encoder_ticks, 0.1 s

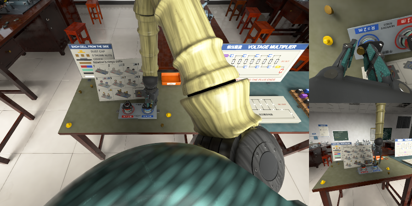R joints 124 13 -10 122 25 -2 25, 547 -363 84, -1 0 -100, 91 42 -1, 30. Torso joints 808. Base. Head -38 54. Camera 108 -46 833, 47 -36 -81, -62 -79 0
3460,2195,1939,3438,2329,2028,2330,30,808,0,0,2048,1616,2659

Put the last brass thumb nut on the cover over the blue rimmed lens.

3466,2193,1937,3442,2329,2025,2330,30,808,0,0,2048,1616,2658
